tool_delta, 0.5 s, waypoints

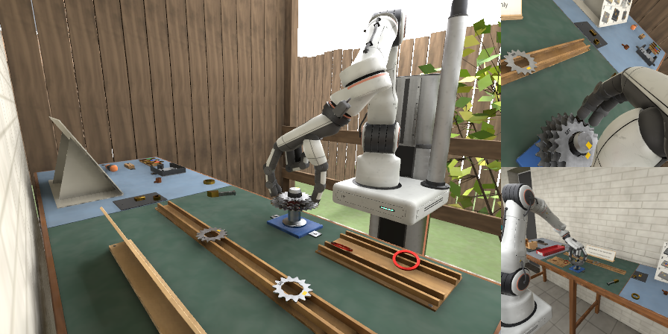R 105 210 649, -2 100 2, -85 -3 52, 83, tips 21 14 177, 34 118 178, 9 118 178, -14 59 85, -31 57 77. Base. Camera 302, 0 22 98, 100 2 0

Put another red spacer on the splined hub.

R500501489500500500499t500501500i500500500m500501500r500497506l502498506 B500500500
